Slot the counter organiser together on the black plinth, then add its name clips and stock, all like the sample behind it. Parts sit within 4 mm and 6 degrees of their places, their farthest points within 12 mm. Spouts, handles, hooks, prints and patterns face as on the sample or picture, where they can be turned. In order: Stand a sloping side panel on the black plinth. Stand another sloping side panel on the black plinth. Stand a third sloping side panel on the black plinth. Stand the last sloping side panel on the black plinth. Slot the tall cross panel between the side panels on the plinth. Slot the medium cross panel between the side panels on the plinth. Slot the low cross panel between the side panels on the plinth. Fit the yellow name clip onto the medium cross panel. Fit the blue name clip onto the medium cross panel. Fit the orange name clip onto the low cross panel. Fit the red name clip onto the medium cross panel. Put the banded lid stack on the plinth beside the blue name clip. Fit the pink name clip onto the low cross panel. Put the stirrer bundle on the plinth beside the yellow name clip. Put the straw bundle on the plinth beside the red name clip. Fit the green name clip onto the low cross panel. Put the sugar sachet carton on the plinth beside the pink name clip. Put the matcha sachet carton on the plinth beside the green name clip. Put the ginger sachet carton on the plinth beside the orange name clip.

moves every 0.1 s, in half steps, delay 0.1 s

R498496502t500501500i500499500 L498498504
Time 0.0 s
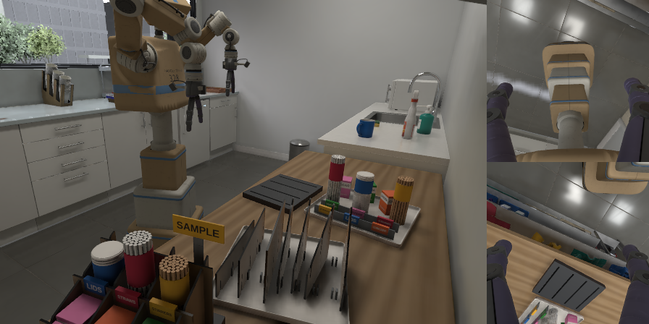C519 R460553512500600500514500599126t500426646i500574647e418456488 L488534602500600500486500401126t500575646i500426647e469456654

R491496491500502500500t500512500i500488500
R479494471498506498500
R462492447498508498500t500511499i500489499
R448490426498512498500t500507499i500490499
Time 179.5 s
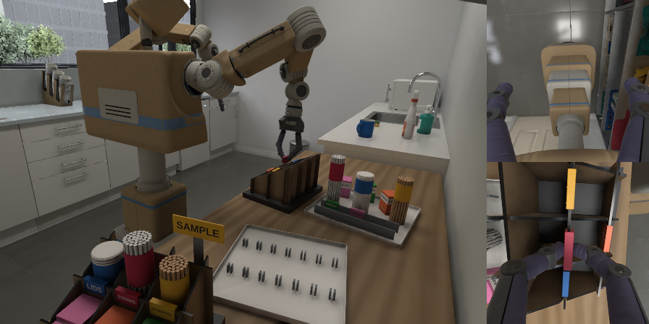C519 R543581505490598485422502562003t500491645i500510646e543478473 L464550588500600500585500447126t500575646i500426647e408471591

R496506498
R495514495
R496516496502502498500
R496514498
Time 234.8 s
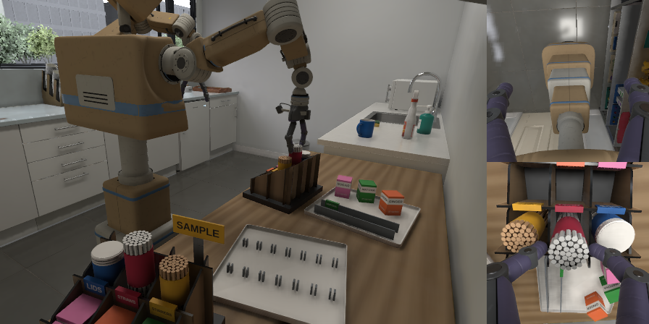C519 R549570499500600500564500577049t500467646i500533647e524475457 L447540589500600500585500447126t500575646i500426647e391461592

hold
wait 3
R498492500
R498474500
R496456498498496500500
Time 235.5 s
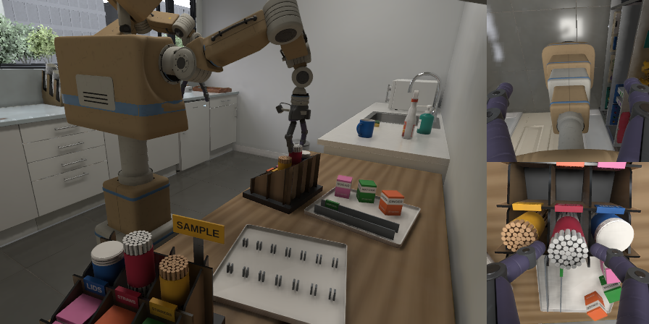C519 R549569499500600500564500577052t500466646i500534647e524474457 L447540589500600500585500447126t500575646i500426647e391461592

R499450494498484500500
R505456491500472500500t500506500i500494500e485470504
R512472485500456500500t500512500i500488500e487476505
R516484480500442500500t500512500i500488500e493484505
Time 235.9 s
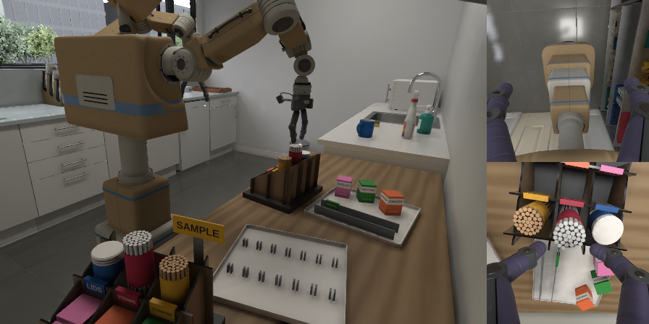C519 R551560498500600499550500586047t500468646i500532647e521468457 L447540589500600500585500447126t500575646i500426647e391461592

R519494478500436500500t500512500i500488500e497490506
R519496478500432500500t500502499i500496499
R517496478500430500500t500506498i500491497
R519496478500430500500t500501500i500498500
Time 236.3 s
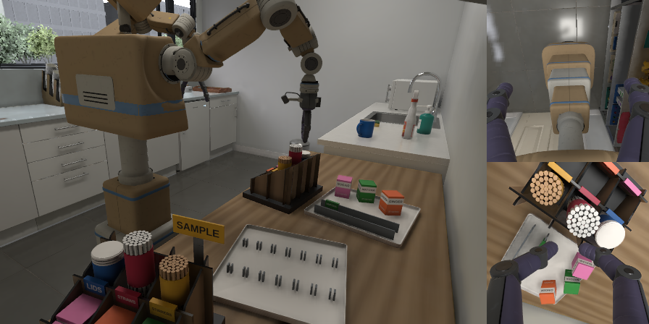C519 R555559493500600500504500600024t500480646i500520646e520465457 L447540589500600500585500447126t500575646i500426647e392461592

R519496478500430500500t500505500i500494499
R519498478500432500500t500506499i500492498
R519500478500430500500t500500501i500499500
R519502478500430498500t500502499i500496499
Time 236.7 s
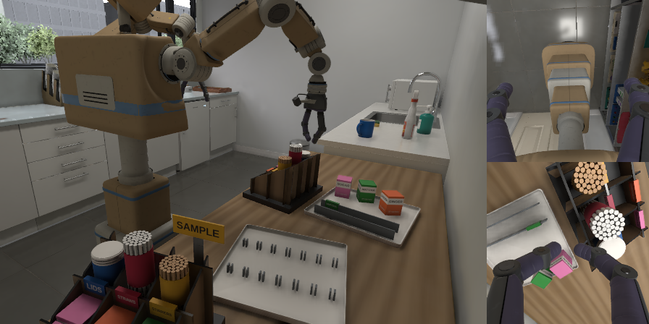C519 R561559489499600500452500588011t500486645i500513644e519464459 L447540589500600500585500447126t500575646i500426647e391461592

R519510478500430498500t500497501i500505502
R517522478500430500500
R517534478500432500500i500504502
R519542478500432498500
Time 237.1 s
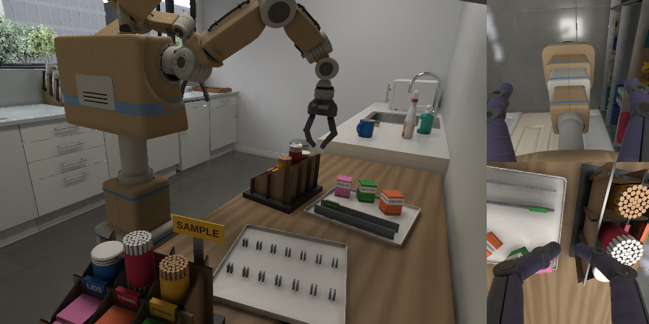C519 R565564484499600500414499552016t500483645i500516646e520464461 L447540589500600500585500447126t500575646i500426647e391460592

R519548478500430498500
R517550478500432498500
R519552478500432498500e524532523
R519554478500430498500
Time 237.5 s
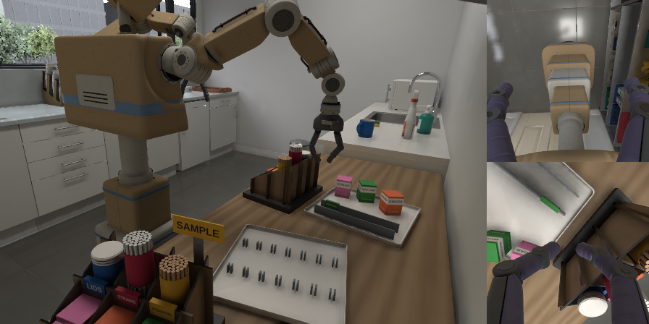C519 R570575479500600500400500501018t500483646i500517647e524469464 L447540589500600500585500447126t500575646i500426647e391460592

R519552478502430498500
R519554478502430498500
R517554478500432498500
R516548480500436498500
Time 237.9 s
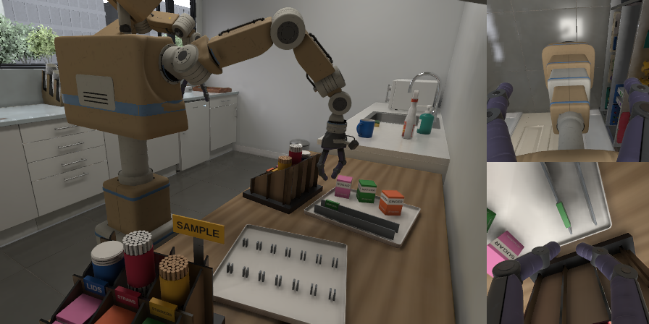C519 R575588474499600500413500450018t500483646i500517647e529478468 L447540589500600500585500447126t500575646i500426647e391461592

R512536483500450498500
R508526487500464498500
R503510494500482498500
R498500498500494498500
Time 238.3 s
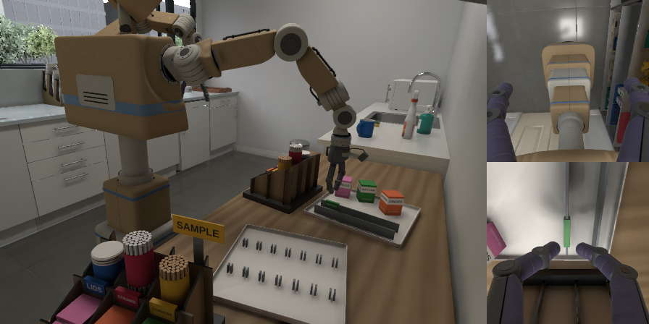C519 R578596471500600500435500424018t500483646i500517647e532486471 L447540589500600500585500447126t500575646i500426647e391460592

hold
hold
R496514500
R496532502502500500500
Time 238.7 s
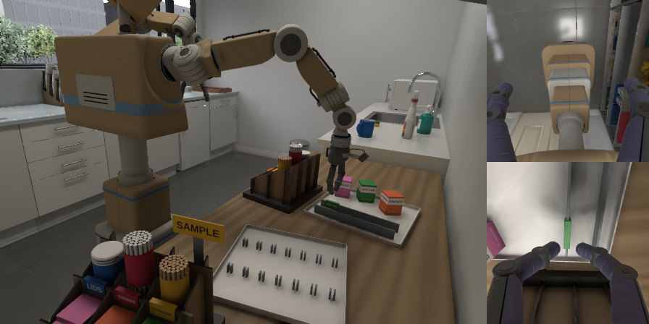C519 R578597471500600500436500423018t500483646i500517647e533486471 L447540589500600500585500447126t500575646i500426647e391461592

R496536500
R496536500
R496530500500500498500
R496522500
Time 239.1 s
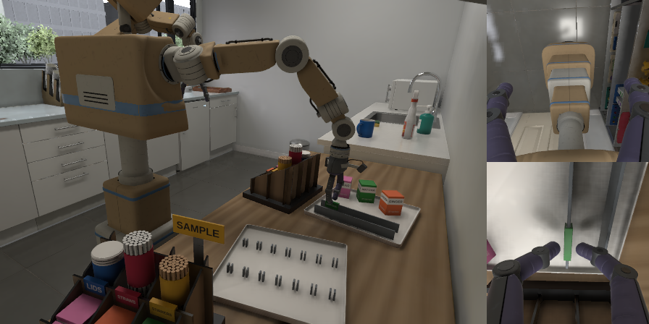C519 R578606471500600501436500423018t500483646i500517647e534494472 L447540589500600500585500447126t500575646i500426647e391461592

R496510500
hold
hold
Rt500504501i500495500
hold
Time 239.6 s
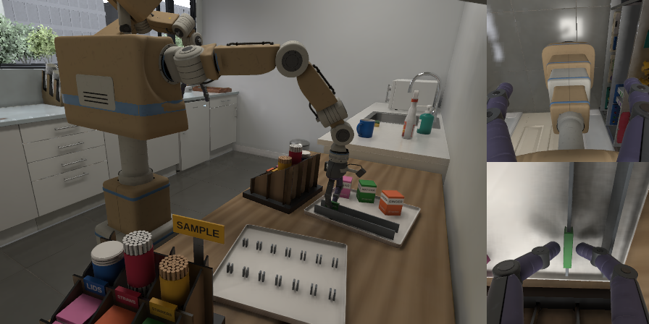C519 R578609471500600501436501423018t500483646i500517647e535497472 L447540589500600500585500447126t500575646i500426647e391461592

Rt500505500i500495500
Rt500506500i500495500
Rt500506500i500495500
Rt500501499i500498499
